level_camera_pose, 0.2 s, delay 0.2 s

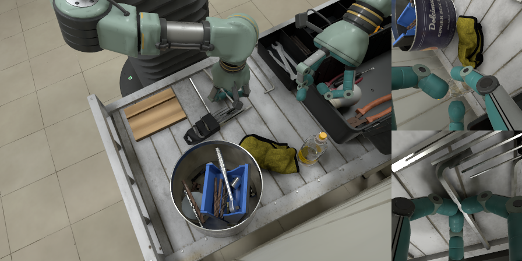R 13 638 416, -8 99 10, -92 -12 38, 4, tips 0 -8 133, 13 8 133, -7 3 133. L 165 491 305, -54 68 -49, -13 51 85, 9, tips 0 0 147, 16 -10 108, -16 -10 108. Base. Camera 643, -11 90 43, 99 12 0
R503659354492599510408488538004t500500500i500500500m500500500 L541623326446568451487551585009t500500500i500500500m500500500 B500500500

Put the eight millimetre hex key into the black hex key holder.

R501658357486597518409480537000t500507495i491494494m509495493 L541623326446569451487551585010t500500501i500499500
